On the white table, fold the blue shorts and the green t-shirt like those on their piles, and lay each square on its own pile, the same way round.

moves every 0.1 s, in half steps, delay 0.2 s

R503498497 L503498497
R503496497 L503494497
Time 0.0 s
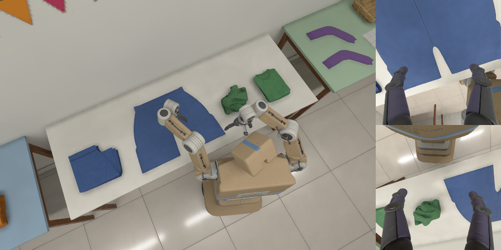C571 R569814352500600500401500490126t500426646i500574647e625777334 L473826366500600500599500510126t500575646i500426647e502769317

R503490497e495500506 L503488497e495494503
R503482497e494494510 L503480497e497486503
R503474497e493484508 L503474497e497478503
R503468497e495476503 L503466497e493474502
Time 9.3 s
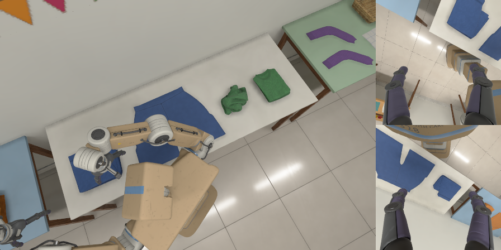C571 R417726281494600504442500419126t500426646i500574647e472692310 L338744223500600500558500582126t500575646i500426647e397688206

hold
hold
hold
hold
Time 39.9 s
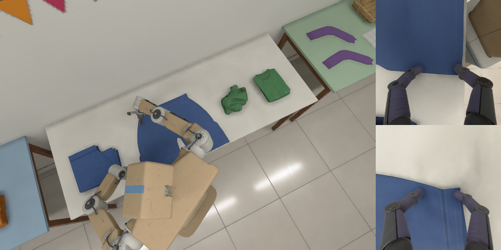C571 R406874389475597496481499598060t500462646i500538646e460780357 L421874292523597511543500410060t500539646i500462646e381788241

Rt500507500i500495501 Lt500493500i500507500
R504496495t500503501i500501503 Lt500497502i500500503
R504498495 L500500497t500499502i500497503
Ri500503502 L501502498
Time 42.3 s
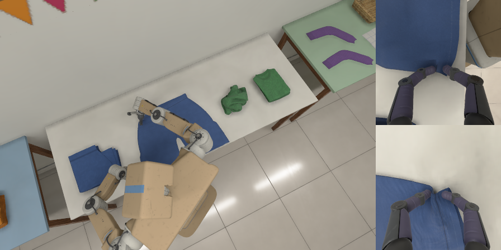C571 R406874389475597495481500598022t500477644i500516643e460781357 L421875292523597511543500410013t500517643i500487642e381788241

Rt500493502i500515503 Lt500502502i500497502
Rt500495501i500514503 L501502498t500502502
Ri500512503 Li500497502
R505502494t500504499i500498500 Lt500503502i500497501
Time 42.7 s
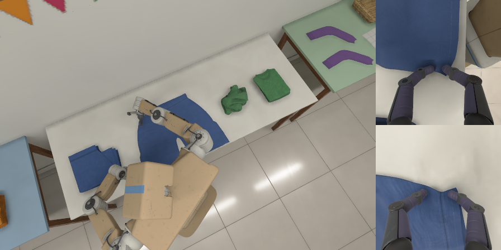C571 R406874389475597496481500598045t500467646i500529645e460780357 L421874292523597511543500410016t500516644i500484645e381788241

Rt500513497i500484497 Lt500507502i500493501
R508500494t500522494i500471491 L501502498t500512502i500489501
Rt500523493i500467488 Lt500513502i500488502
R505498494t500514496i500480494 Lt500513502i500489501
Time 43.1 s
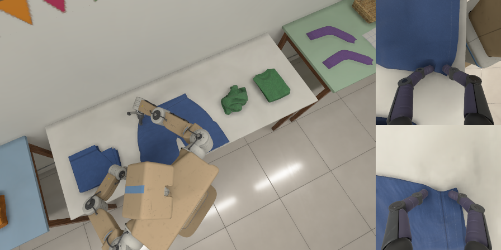C571 R405874389475597496481499598034t500473645i500525644e460780357 L421874292523597511543500410020t500517644i500481645e381788241

Rt500505500i500496501 Lt500511501i500491501
R504496493t500501502i500502504 Lt500510501i500492501
Rt500500502i500504504 L501502496t500510501i500493501
R504498495t500499502i500504503 Lt500509502i500492501
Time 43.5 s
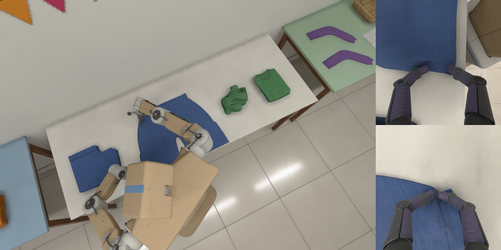C571 R406875389475597495481500598003t500486642i500506640e460781357 L421874293523597511543500410037t500527645i500473646e381788241

R504500495i500504503 Lt500509502
Rt500498502i500504502 Lt500506502i500497501
Ri500504502 Lt500498500i500506499
R504500495t500497502 L501504496t500490498i500517496
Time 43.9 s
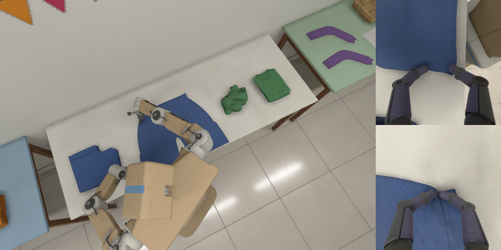C571 R406874389475597495481500598006t500487643i500509644e460781357 L421874293523597511543500410045t500531645i500469646e381788241

Ri500504502 Lt500484496i500525493
Rt500496502i500505502 L500502497t500479494i500529489
R505500494t500492502i500509502 Lt500486496i500519494
Rt500488502i500514502 Lt500494500i500506500
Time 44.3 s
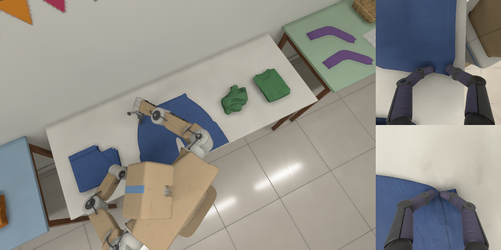C571 R406874389475597495481500598008t500486644i500511644e460781357 L421874292523597511543499410016t500520643i500487642e381788241

Rt500487502i500514502 L501500498t500500503i500497505
Rt500488502i500514502 L503502497t500502503i500494505
Rt500490501i500512501 Li500493505
R505500494t500491501i500511501 Lt500502502
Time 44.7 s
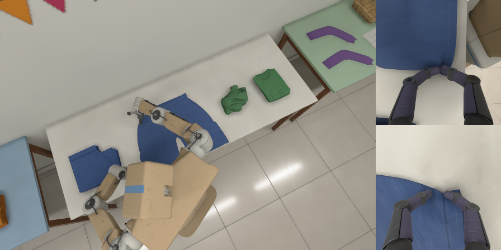C571 R405874389475597495481500598026t500478645i500520645e460780357 L421875292523597511543500410000t500512643i500497640e381788241

Ri500510502 Lt500503502i500494503
Rt500501500i500499500 Lt500504502i500495502
R507502492t500510498i500486497 L501502498t500508503i500491503
Rt500519494i500474491 Lt500512503i500486503
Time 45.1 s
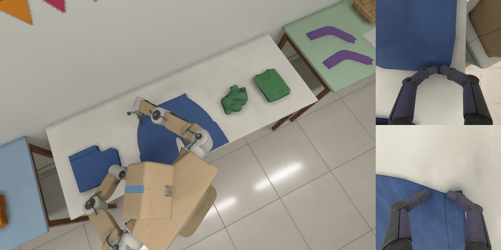C571 R405874389475597495481500598035t500473645i500525645e460780357 L421875292523597511543500410003t500511643i500492644e381788241

Rt500522492i500469487 Lt500513503i500485502
Rt500514496i500481493 Lt500513503i500486502
Rt500503501i500497501 L501502496t500512503i500488502
R504496495t500497503i500505504 Lt500512503i500489502
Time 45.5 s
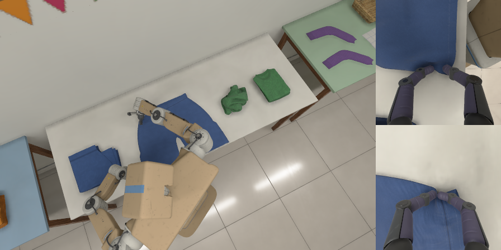C571 R406875389475597495481500598000t500489641i500505639e460781357 L421874293523597511543500410020t500518644i500482645e381788241

R504498495t500496503i500507504 Lt500512503
Rt500497502i500506503 Lt500511502i500491501
Lt500511502
Rt500497502i500503502 Lt500499500i500504499
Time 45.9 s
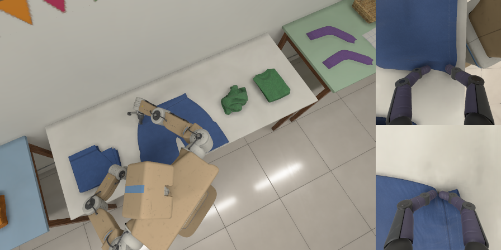C571 R406875389475597495481500598005t500488643i500510643e460781357 L421874293523597511543500410030t500523645i500476646e381788241

Rt500494502i500506502 L500504494t500486497i500520495
Rt500491503i500510503 L500502494t500477492i500534487
Rt500490503i500511503 L500502497t500476491i500534485
Rt500489503i500511503 Lt500485494i500520491
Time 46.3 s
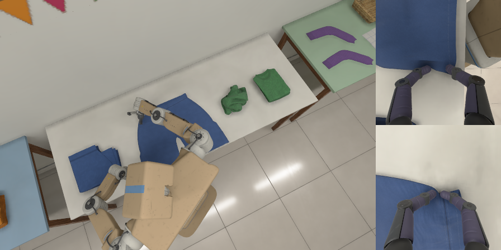C571 R406874389475597495481500598008t500487643i500512644e460781357 L421874292523597511543499410021t500519644i500482644e381788241

Rt500490502i500510502 L501500498t500494500i500507499
R507502492t500490502i500510502 L501500498t500498501i500502501
Rt500491502i500510502 L501502498t500500502i500499502
R507500492 Li500498502
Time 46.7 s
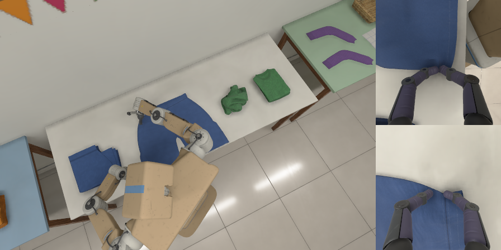C571 R405874389475597495481500598023t500480645i500519646e460781357 L421875292523597511543500410000t500510642i500493641e381789241

Rt500492502i500509502 Lt500502502i500496503
R507502495t500501500i500497499 Lt500503502
Rt500512497i500481494 L501502498t500506502i500494502
Rt500521492i500469486 Lt500510503i500491502
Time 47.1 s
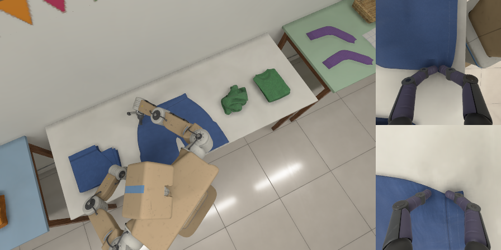C571 R405874389475597495481500598028t500477645i500522646e459781357 L421875292523597511543500410002t500509643i500491644e381788241

R507500495t500523490i500469484 Lt500511503i500490502
Rt500514495i500482492 Lt500511503i500491502
R504498495t500506499i500493499 Lt500511503i500492502
Rt500500502i500501503 L501502496t500510503i500493502
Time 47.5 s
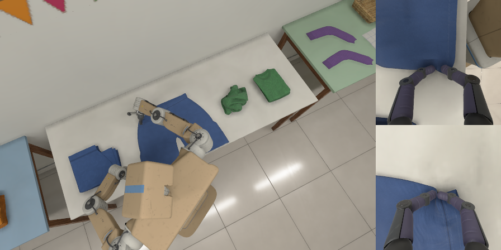C571 R406875389475597495481500598000t500489642i500505640e460781357 L421874292523597511543500410013t500514644i500485645e381788241

Rt500499502i500503503 Lt500509503i500493502
Rt500498501i500503502 Lt500500501i500504500
Rt500496502i500506503 Lt500489496i500519493
Rt500494503i500508503 Lt500479491i500531485
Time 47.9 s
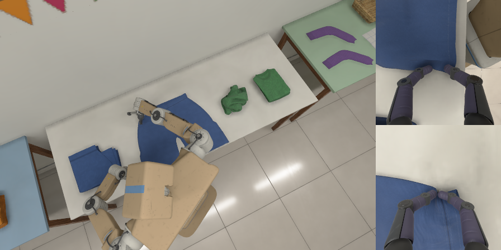C571 R406874389475597495481500598002t500489643i500507643e460781357 L421874292523597511543500410024t500520645i500480646e381788241

Rt500494503i500509503 L500502497t500478490i500531483
Rt500496502i500506502 Lt500484493i500522488
Rt500496502i500505502 L501500498t500487495i500519491
R507502492i500503502 Lt500489496i500517492
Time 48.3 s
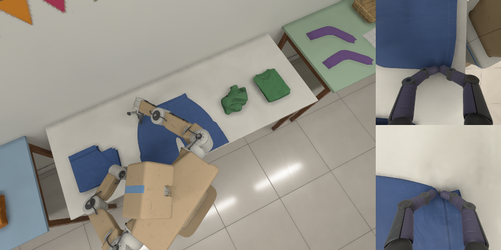C571 R405874389475597495481500598009t500487644i500512645e459781357 L421875292523597511543500410000t500510642i500493641e381788241

R507500492t500501500i500497499 L501502498t500490496i500515493
Rt500504499i500492497 Lt500492497i500512495
Rt500505499i500491497 Lt500495499i500509497
Rt500509497i500486494 Lt500489496i500516493
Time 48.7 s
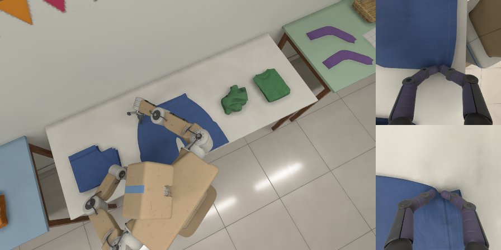C571 R405874389475597495481500598009t500487645i500512645e460781357 L421875292523597511543500410000t500509643i500493642e381788241

R505500497t500515494i500480490 L503502497t500487494i500520490
Rt500519491i500475486 Lt500483491i500524486
Rt500519490i500474484 Lt500482491i500526485
Rt500520490i500473484 L501502498
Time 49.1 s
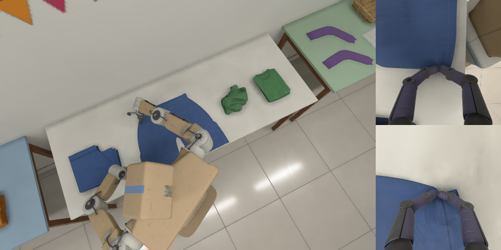C571 R405874389475597495481500598000t500490644i500507643e460781357 L421874292523597511543500410000t500509643i500493643e381788241

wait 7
R505502497
hold
R505500497
hold
hold
R507494498e508494512 L504492498
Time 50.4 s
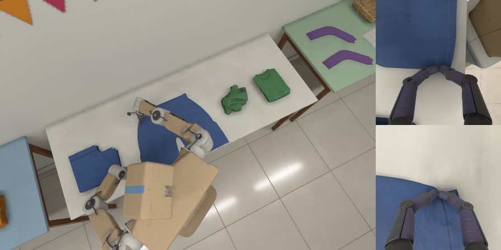C571 R405874388475597495481500598000t500490644i500507644e460781357 L421874292523597511543500410000t500509643i500493643e381788241

R510484498 L506482500
R508478497 L507474501t500481490
R507472495t500515493i500479489 L508472499i500527484
R508472494t500509496i500487494 L507472498
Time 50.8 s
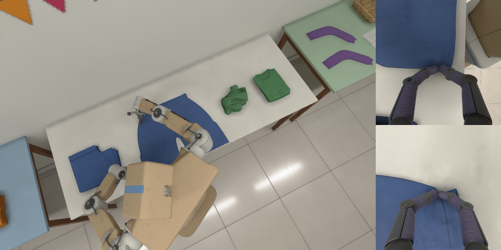C571 R406874389475597495481500598000t500490644i500507644e462779360 L422873292523597511543500410000t500509644i500493643e381788241

R508472494t500508497i500489495 L506472500
R510468495500498500500 L513464503503500497500
R513466498500496497500 L520456507502500494500
R513464501501496496500 L522452509504500493500
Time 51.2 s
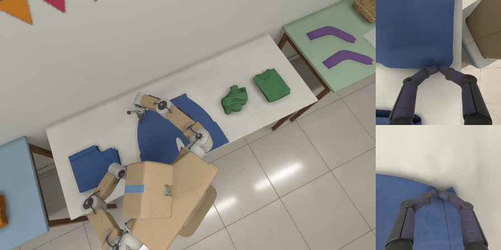C571 R407869389475597496481500598000t500490645i500507644e467775367 L423867293523597511543500410000t500509644i500493643e380785242

R514462499501496496500 L522452509504500493500
R513464498500496494500 L522454509504500493500e492472512
R513464501500496494500 L523454510504500493500e491464513
R514468499501494496500 L526458510502500494500e500472516
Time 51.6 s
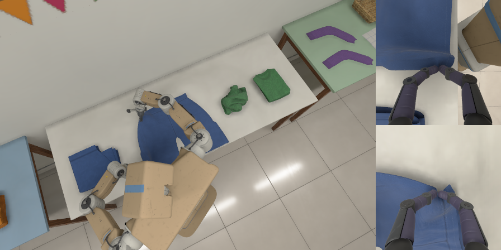C571 R409862390477597496478499598000t500490645i500507644e470771371 L427858295527595514544500410000t500509644i500493644e379783243

R518472500503494497500 L529464512501500496500e508480521
R520476502500494497500 L531468514501500496500
R519474503500494497500 L532466515
R519474503501494496500 L532466512503500497500
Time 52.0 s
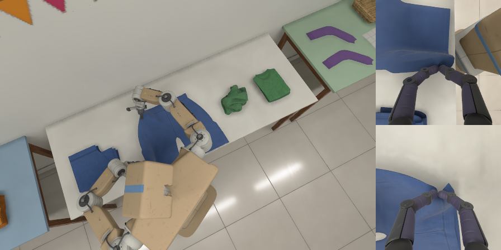C571 R412856391481598495475499597000t500490645i500507644e472767374 L433849298531594516544500410000t500509644i500493644e379776246

R517476502501494496500 L529470510
R511484499 L517480505
hold
hold
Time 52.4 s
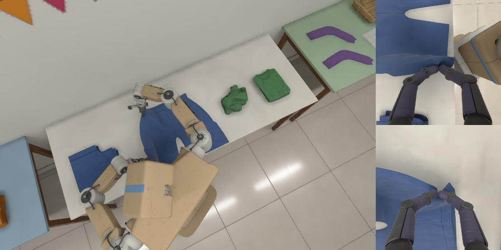C571 R415851392483598495470500595000t500490645i500507644e474764376 L440843302533593517544501410000t500509644i500493644e382774251

L500498497
hold
hold
R504496495
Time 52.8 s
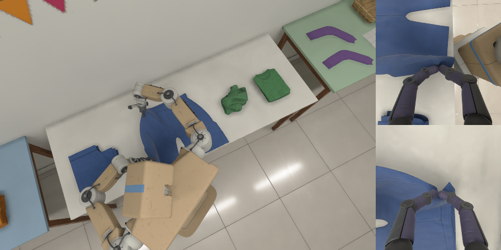C571 R415851392484599495470500595000t500490645i500507644e474764376 L440842302533593517544501410000t500509644i500493644e382773251

R505494494
hold
hold
hold
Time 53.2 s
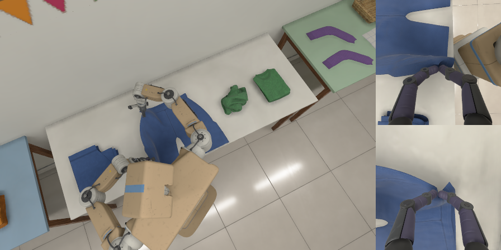C571 R416851392484599495470500595000t500490645i500507644e474764376 L440842302533593517544501410000t500509644i500493644e383773251

hold
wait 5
B497495500
B493488500
L506496500 B489481500
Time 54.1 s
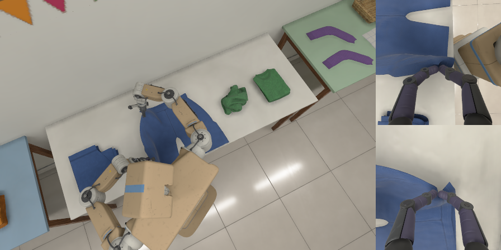C571 R416850392484599495470500595000t500490645i500507644e474764376 L440842302533593517544501410000t500509644i500493644e383773251

B485473500
B481466500
B478460500
B476456500
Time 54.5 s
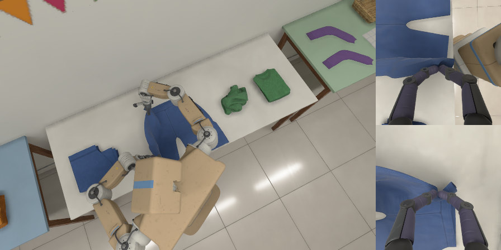C571 R426850397484599495470500595000t500490645i500507644e483764380 L450842307533593517544501410000t500509644i500493644e391773255

B474454500
B473452500
B472450500
B472451500
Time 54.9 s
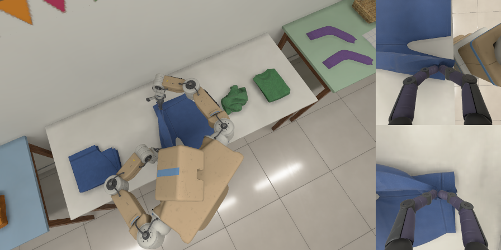C571 R446851407484599495470500595000t500490645i500507644e502764389 L470842317533593517544501410000t500509644i500493644e410773264

B473453499
B475456499
B478460500
B481465500
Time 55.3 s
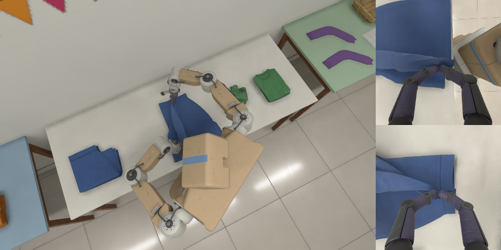C571 R468851417484599495470500595000t500490645i500507644e524764399 L493842327533593517544501410000t500509644i500493644e432773275

B484471500
B488478500
B492486500
hold
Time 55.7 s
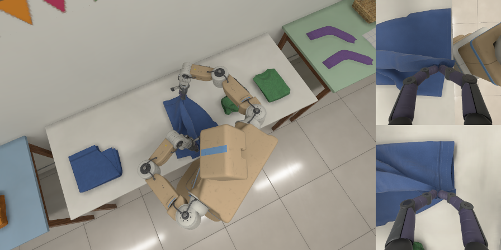C571 R483851424484598495470500595000t500490645i500507644e540764407 L507842334533593517544501410000t500509644i500493644e448773282

hold
hold
hold
hold
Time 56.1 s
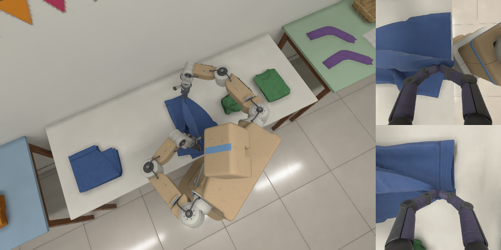C571 R485850425484599495470500595000t500490645i500507644e543764408 L509842335533593517544501410000t500509644i500493644e451773284

hold
hold
hold
hold
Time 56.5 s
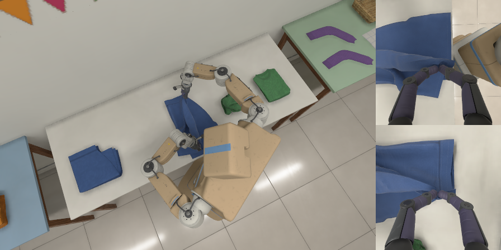C571 R485851425484599495470500595000t500490645i500507644e544764409 L510842335533593517544501410000t500509644i500493644e452773284

hold
hold
R505500497503494508500 L503506497496500510500e514480520
R510504498508488518500 L504516498491500519500
R513506501510484522500t500510496i500487494 L506520500489500522500e542472543
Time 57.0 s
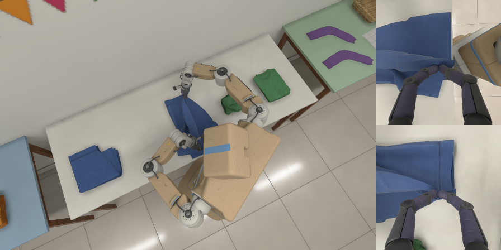C571 R485851425484599495470500595000t500490645i500507644e544764409 L509842335533593517544501410000t500509644i500493644e452773284

R511506499507484522500t500512494i500483492 L505518497490500520500
R507506498507486522500t500509496i500488495 L501512496494500516500
R507506498508486521500
Rt500510496i500486494
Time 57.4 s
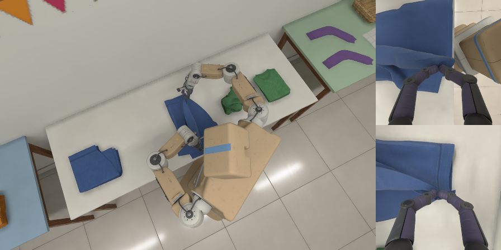C571 R487852425470595498461490591000t500490645i500507644e557767415 L510846335519598510543500410000t500509644i500493644e460768292

R503498497502496504500t500509496i500488494 L501498496500500500500
R500496497
Rt500510496
L501496498
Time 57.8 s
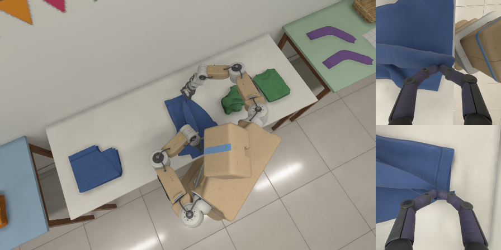C571 R487854426461592499456482588000t500490645i500507645e564769416 L510847335516598509544501410000t500509644i500493644e462768293

hold
R501496496
R498496496 B499499500
R495496493 B499497500
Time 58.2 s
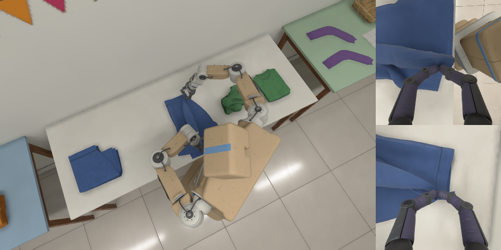C571 R487854426461592499456482588000t500490645i500507645e564769416 L510847335516598508544501410000t500509644i500493644e462768294

R494496492 B498496500
R492498493 B497496500
R488496492 B497494500
R485496490 B496493500
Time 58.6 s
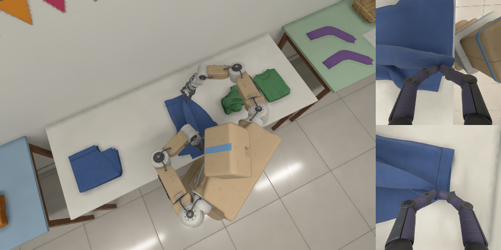C571 R487854425461592499456483588000t500490645i500507645e565769417 L511847336516598508543501410000t500509644i500493644e463768294

R482496490 B495492500
R484496488 B495491500
R481496486 B495490501
R478496486 B494489501
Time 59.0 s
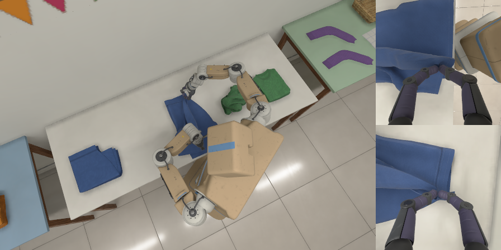C571 R487854425461592499456483588000t500490645i500507645e564769417 L514847337516598508544501410000t500509644i500493644e466768296

R476496484 B494489500
R475496483 B493488500
R474496485 B493487500
R472494483 B492486500
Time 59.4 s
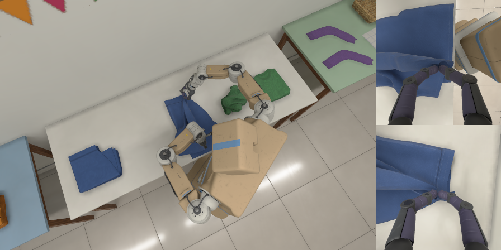C571 R486854425461592499456483588000t500490645i500507645e564770418 L518847339516598508544501410000t500509644i500493644e471768298

R472496483 B492486500
R471496482 B492486500
R471496482 B492486501
R469496481 B492485501
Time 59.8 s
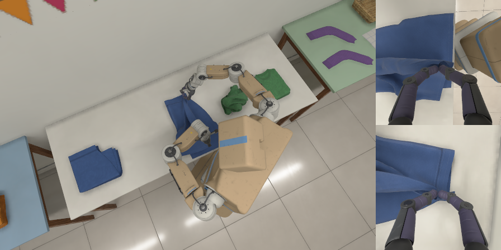C571 R486854425462592499456483588000t500490645i500507645e564770418 L525847342516598508544501410000t500509644i500493644e477768301

R469496481 B492485500
R472496483502502501500 B492486500
R471496482 B492486500
R472496481 B492486500
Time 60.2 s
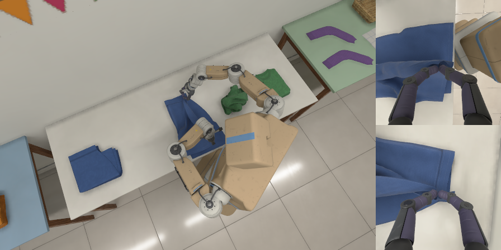C571 R486854425462592499456483588000t500490645i500507645e564770417 L531847345516598508544501410000t500509644i500493644e483768304

R473496482 B492486500
R472496483 B492486501
R475496483 B493486501
R475496483i500487494 B493487500
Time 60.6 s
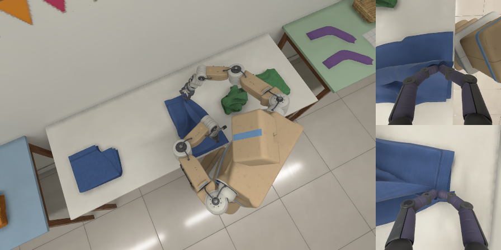C571 R485854424461592499456482588000t500490645i500507645e564771415 L537847348516598509544501410000t500509644i500493644e490768307

R476496484 B493488500
R478494483 B494489500
R479494484 B494489500
R482496487 B495490500
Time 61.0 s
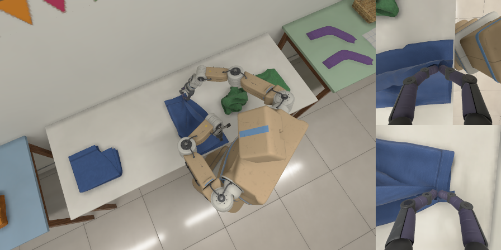C571 R485854424461592499456482588000t500490645i500507645e562770411 L543847351516598508544501410000t500509644i500493644e496768309

R486496488 B495491500
R486496488e466500448 B496492500
R489496488e468502448 B496493500
R494494489e478504459 B497495500
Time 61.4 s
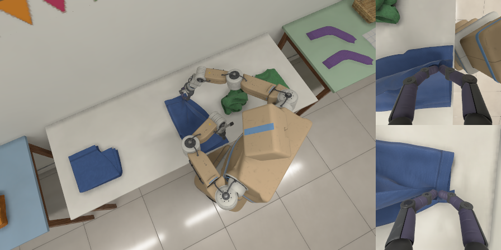C571 R485854424461592499456482588000t500490645i500507645e560770405 L548847353516598508544501410000t500509644i500493644e500768312

R497494492 B497496501
R499496492 B498497501
R501496493 B499498500
hold
